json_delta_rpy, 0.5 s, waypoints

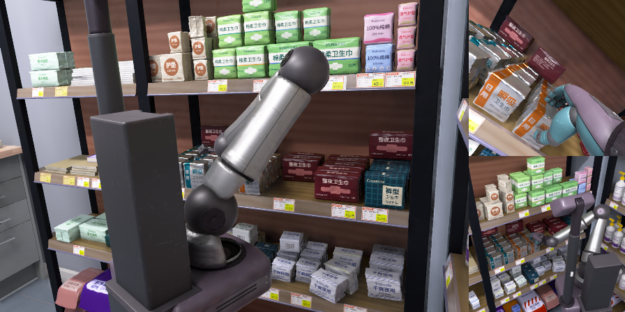R 436 270 964, 41 19 -89, 80 39 45, 63, tips 15 7 125, 21 86 126, 4 85 125, -13 87 122, -28 88 109. Base. Camera -391 -607 1330, 64 73 -25, 74 -67 -7

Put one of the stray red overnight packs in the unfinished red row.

{"arm": {"position": {"x": 0.4, "y": 11.8, "z": 56.7}, "rotation": {"roll": 5.6, "pitch": 3.0, "yaw": 2.8}, "grip": 0.72, "thumb": {"thumb_x": 0.0, "thumb_y": -3.0, "thumb_z": 0.0}, "index": {"index_x": 0.0, "index_y": 3.0, "index_z": 0.0}, "middle": {"middle_x": 0.0, "middle_y": 4.0, "middle_z": 0.0}, "ring": {"ring_x": 0.0, "ring_y": 3.0, "ring_z": 0.0}, "little": {"little_x": 0.0, "little_y": 3.0, "little_z": -1.0}}, "base": {"forward": 0.0, "left": -0.1, "turn_left": 0.0}}
